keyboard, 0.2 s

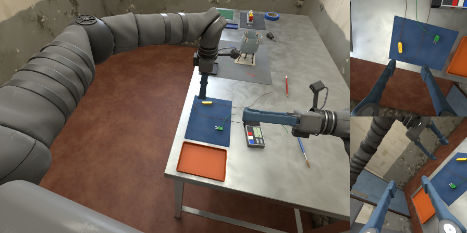R 217 407 353, -92 21 33, 38 61 69, 70. L 113 489 562, 3 100 5, -17 5 -98, 70. Camera 1423, 0 76 65, 100 0 0

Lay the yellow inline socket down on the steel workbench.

L> a6 r1 s3
